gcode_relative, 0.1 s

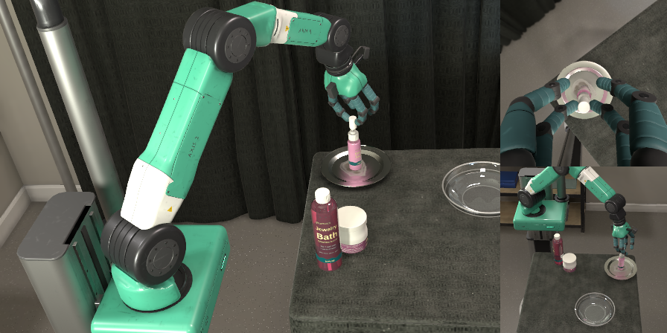R 416 509 155, 18 25 -95, 82 -57 0, 34, tips 18 -25 147, 18 25 146, -18 15 148, -18 -15 148. Camera 521 -832 1001, -22 78 -58, 97 17 -15

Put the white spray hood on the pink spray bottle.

G91 G1 X0.0 Y0.1 Z-2.4 A0.0 B0.0 C0.0 S33.9
